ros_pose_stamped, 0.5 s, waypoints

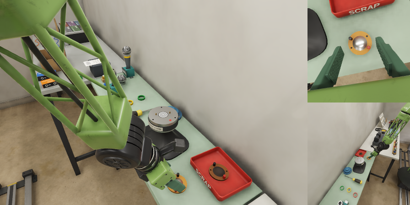R 826 -199 45, 40 -35 -84, -65 -76 0, 68. Base. Camera 504 -286 530, 75 33 -57, 39 -92 -2
pose: {position: {x: 0.8264, y: -0.1991, z: 0.0446}, orientation: {x: 0.900, y: -0.335, z: 0.261, w: 0.099}}
gripper: {position: 0.0679}
base: {forward: 0.0000, left: 0.0000, turn_left: 0.000}

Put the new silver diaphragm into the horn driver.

pose: {position: {x: 0.8405, y: -0.2119, z: 0.0110}, orientation: {x: 0.901, y: -0.337, z: 0.258, w: 0.094}}
